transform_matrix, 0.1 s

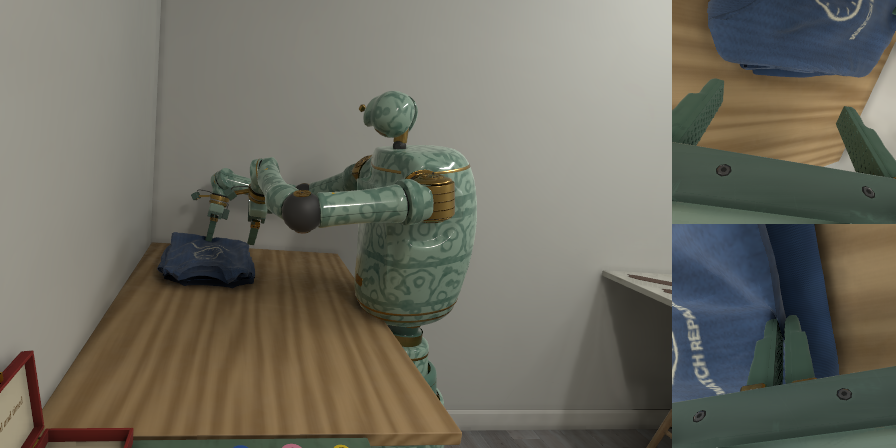R 573 -460 872, 18 19 -97, -5 -98 -20, 5. L 458 -137 989, 6 -52 -85, -5 -85 52, 100. Base. Camera 604 1364 1319, -25 -95 -19, -97 23 11
right matrix: 0.981 -0.053 0.185 0.573 -0.087 -0.979 0.186 -0.460 0.171 -0.198 -0.965 0.872; gripper: 0.005
left matrix: 0.997 -0.050 0.061 0.458 -0.010 -0.853 -0.522 -0.137 0.078 0.520 -0.851 0.989; gripper: 0.100
base: 0.000 0.000 0.000

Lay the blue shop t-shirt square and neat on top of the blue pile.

right matrix: 0.981 -0.053 0.184 0.572 -0.088 -0.979 0.185 -0.464 0.171 -0.197 -0.965 0.876; gripper: 0.007
